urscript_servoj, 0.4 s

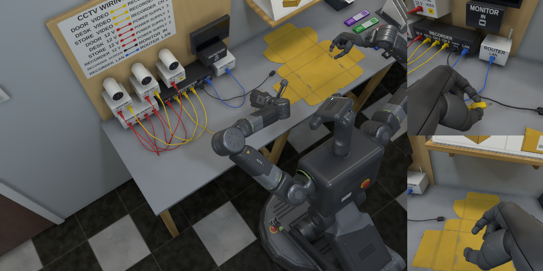R joints 152 75 -85 112 -78 87 -114, 462 -297 1056, 12 46 -88, 97 -25 0, 14, tips 15 26 125, 15 67 125, 6 43 74, -10 40 66, -21 39 60. L joints 145 27 -110 124 -118 75 -23, 543 20 911, 41 -51 -75, -79 -62 -1, 1, tips 13 -36 123, 17 -57 125, 6 -45 62, -10 -43 56, -22 -42 51. Torso joints 100. Base. Camera -77 693 2246, 39 -23 -89, -55 -83 -3
servoj([2.6543, 1.3174, -1.4841, 1.9559, -1.3599, 1.5254, -1.9942]) # right
rq_move(219) # right
set_thumb([0.015, 0.026, 0.125]) # right
set_index([0.015, 0.067, 0.125]) # right
set_middle([0.006, 0.043, 0.074]) # right
set_ring([-0.010, 0.040, 0.066]) # right
set_little([-0.021, 0.039, 0.060]) # right
servoj([2.5364, 0.4704, -1.9128, 2.1705, -2.0623, 1.3047, -0.4070]) # left
rq_move(253) # left
set_thumb([0.013, -0.036, 0.123]) # left
set_index([0.017, -0.057, 0.125]) # left
set_middle([0.006, -0.045, 0.062]) # left
set_ring([-0.010, -0.043, 0.056]) # left
set_little([-0.022, -0.042, 0.051]) # left
set_torso([0.100])
set_base([0.000, 0.000, 0.0000])

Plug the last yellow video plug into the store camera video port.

servoj([2.6508, 1.3184, -1.4868, 1.9565, -1.3621, 1.5223, -1.9955]) # right
set_thumb([0.014, 0.026, 0.124]) # right
servoj([2.6466, 0.5872, -1.9356, 2.2514, -1.9454, 1.5021, -0.2884]) # left
rq_move(255) # left
set_thumb([0.013, -0.058, 0.115]) # left
set_index([0.020, -0.036, 0.116]) # left
set_middle([0.006, -0.045, 0.063]) # left
set_little([-0.021, -0.041, 0.051]) # left
set_base([0.000, 0.000, -0.0004])
